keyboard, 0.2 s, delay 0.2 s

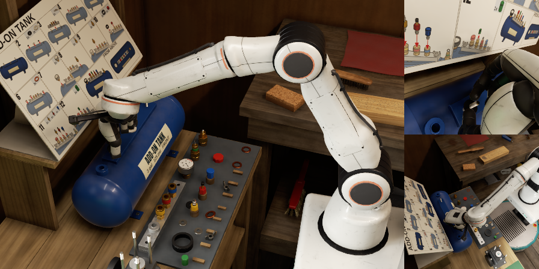R -232 1055 1249, 1 100 0, -27 0 96, 8, tips 24 45 155, 26 86 157, 9 63 92, -14 60 82, -31 58 74. Base. Camera 1263, 0 63 78, 100 -1 0

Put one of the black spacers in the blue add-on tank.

> f8 x8
